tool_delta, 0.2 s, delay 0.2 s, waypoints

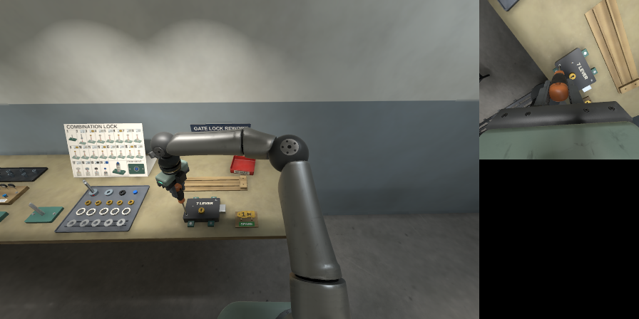R -236 542 443, -4 100 2, 46 0 89, 31. Camera 751, 0 65 76, 100 0 0

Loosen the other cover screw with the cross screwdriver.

R501500493499500527492
